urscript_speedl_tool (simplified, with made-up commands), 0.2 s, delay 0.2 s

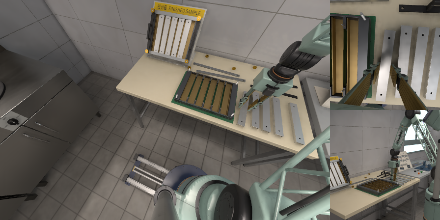R 506 603 393, 0 100 0, 89 0 -45, 39. Base. Camera 634, 0 86 51, 100 0 0

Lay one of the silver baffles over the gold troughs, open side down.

speedl(in_tool([-0.001, -0.011, -0.099, 0.00, 0.00, 0.00]), a=5)
rq_move(217)
set_base([0.000, 0.000, 0.00])
